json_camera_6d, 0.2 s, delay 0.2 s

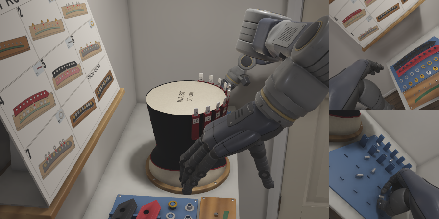R 204 15 1486, 5 88 47, -100 6 0, 5, tips 15 32 124, 16 62 125, 6 43 74, -10 40 66, -21 39 60. L 96 106 577, 5 89 46, 99 2 -15, 96, tips 15 12 123, 21 -106 124, 4 -106 125, -13 -107 122, -28 -104 102. Base. Camera 728, -5 -89 -46
{"right": {"position": [0.204, 0.015, 1.486], "rotation": [0.029, 0.471, -0.882, -0.998, 0.057, -0.003], "gripper": 0.005, "thumb": [0.015, 0.032, 0.124], "index": [0.016, 0.062, 0.125], "middle": [0.006, 0.043, 0.074], "ring": [-0.010, 0.040, 0.066], "little": [-0.021, 0.039, 0.060]}, "left": {"position": [0.096, 0.106, 0.577], "rotation": [0.139, -0.463, 0.875, 0.989, 0.021, -0.146], "gripper": 0.096, "thumb": [0.015, 0.012, 0.123], "index": [0.021, -0.106, 0.124], "middle": [0.004, -0.106, 0.125], "ring": [-0.013, -0.107, 0.122], "little": [-0.028, -0.104, 0.102]}, "base": [0.000, 0.000, 0.000]}

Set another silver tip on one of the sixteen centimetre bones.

{"right": {"position": [0.204, 0.016, 1.486], "rotation": [0.030, 0.472, -0.881, -0.998, 0.056, -0.004], "gripper": 0.000, "thumb": [0.015, 0.036, 0.124], "index": [0.016, 0.058, 0.125], "middle": [0.006, 0.044, 0.073], "ring": [-0.010, 0.040, 0.066], "little": [-0.021, 0.039, 0.059]}, "left": {"position": [0.097, 0.106, 0.576], "rotation": [0.139, -0.465, 0.875, 0.989, 0.022, -0.146], "gripper": 0.096, "thumb": [0.015, 0.012, 0.123], "index": [0.021, -0.106, 0.124], "middle": [0.004, -0.106, 0.125], "ring": [-0.013, -0.107, 0.122], "little": [-0.028, -0.104, 0.102]}, "base": [0.000, 0.000, 0.000]}
